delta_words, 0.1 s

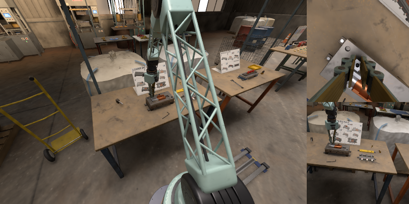R -13 662 847, 0 100 0, 55 0 83, 14. Base. Camera 775, 0 67 75, 100 0 0

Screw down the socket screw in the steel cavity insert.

R right 0 tipaway 0
